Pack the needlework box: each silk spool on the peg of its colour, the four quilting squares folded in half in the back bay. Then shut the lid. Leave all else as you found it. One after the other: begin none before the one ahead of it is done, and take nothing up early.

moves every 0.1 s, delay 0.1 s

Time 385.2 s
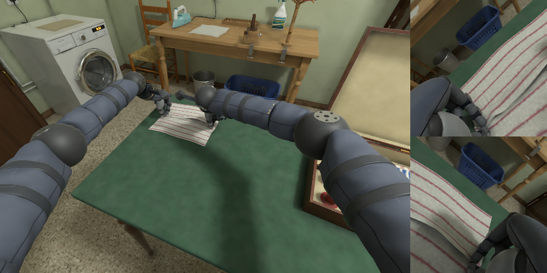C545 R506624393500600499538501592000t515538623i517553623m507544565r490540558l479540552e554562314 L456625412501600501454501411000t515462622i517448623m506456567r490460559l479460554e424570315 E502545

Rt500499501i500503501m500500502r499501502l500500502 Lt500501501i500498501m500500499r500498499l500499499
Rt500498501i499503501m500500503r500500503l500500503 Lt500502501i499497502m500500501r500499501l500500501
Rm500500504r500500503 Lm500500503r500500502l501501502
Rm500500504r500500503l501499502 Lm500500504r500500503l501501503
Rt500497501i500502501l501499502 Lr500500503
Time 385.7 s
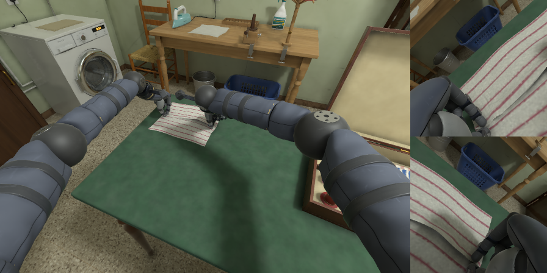C545 R506624393500600499538501592000t515538623i516555624m506544568r490541561l478540555e554562314 L456624412501600501454501411000t515463623i517447624m507456567r490459559l479460554e424570315 E502545

Rm500500502r500499502l501499502 Lm500500503r500500503l500500502
Rt500501500i500499500 Lt500499500i500501500
Rt501505498i501494498m500500499r500500499l500501500 Lt501494499i501505499m500501500r499500500
Rt501510497i502491497m500500497r500500497l500501498 Lt501490497i502508497m500500497r500500497l500500498
Li502509497
Ri501491497m500500497r500500497l501501498 Lt500489497i501509496m500500497r500500497l501499498
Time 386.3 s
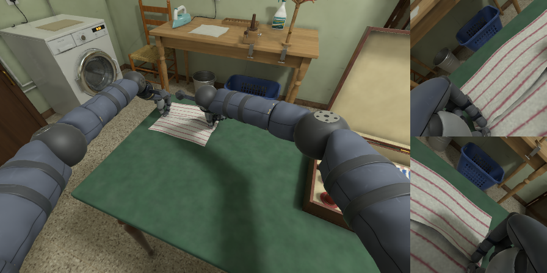C545 R506624393500600500538501592000t515539623i517554624m507544569r490541561l479540556e554562314 L456624412501600501454501411000t516462623i517447624m507456569r490459561l478460555e424570315 E502545

Rm500500497r500501497l500501498 Lm500500497r500499497l501499498
Ri501491497m500500497l500501498 Lm500500497l500499498
Rm500500497r500501498l500500498 Lt501489496m500500497r500499498l500500498
Rt502509497r500501498l500501498 Lm500499498r500499498l500499498
R499503500i501491496m500501498 L499504501m500499498
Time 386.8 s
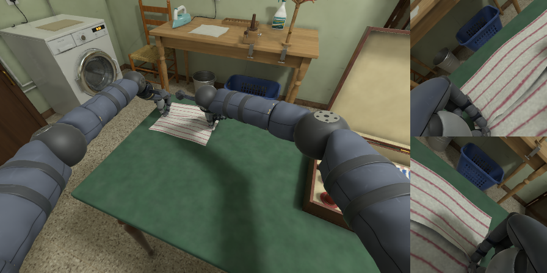C545 R506624393500600500538500592000t515540623i517553624m507544564r490542557l478541552e554562314 L456624412501600501454501411000t515462624i517448624m507456564r490458557l478459552e424570315 E502545

R499500500r499501499 L499501501
R499496500 L500496501
R500490501 L500490500
R500485500 L501485499
R499483500 L501483499
